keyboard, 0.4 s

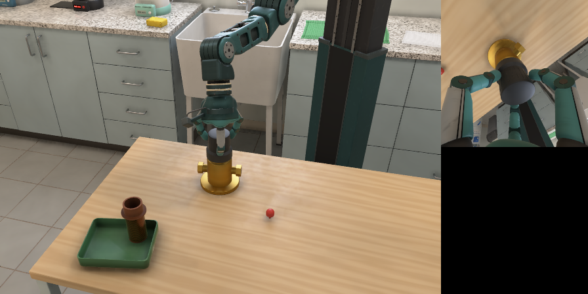R -12 598 929, -2 96 28, -7 -28 96, 58, tips 0 -36 151, 33 19 152, -33 19 153. Base. Camera 1603, -1 55 83, 100 1 0

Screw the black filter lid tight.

> d2 w1 q42 z10 thumb 0 -5 2 index 5 2 0 middle -3 1 1
